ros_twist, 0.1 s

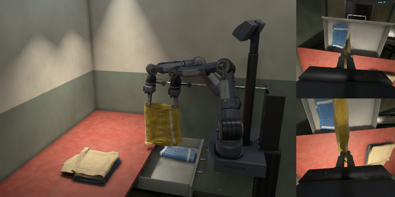R 583 -90 1136, 7 10 -99, -1 99 10, 8. L 405 -86 1137, 0 -10 -99, 0 99 -10, 7. Base. Camera 77 1640 1768, 27 -91 -32, -96 -28 -2

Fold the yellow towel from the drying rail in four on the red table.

right_twist: {linear: {x: 0.004, y: -0.003, z: -0.002}, angular: {x: 0.00, y: 0.00, z: 0.00}}
right_gripper: {position: 0.005}
left_twist: {linear: {x: 0.004, y: -0.003, z: -0.002}, angular: {x: 0.00, y: 0.00, z: 0.00}}
left_gripper: {position: 0.007}
cmd_vel: {linear: {x: 0.279, y: -0.103}, angular: {z: -0.01}}
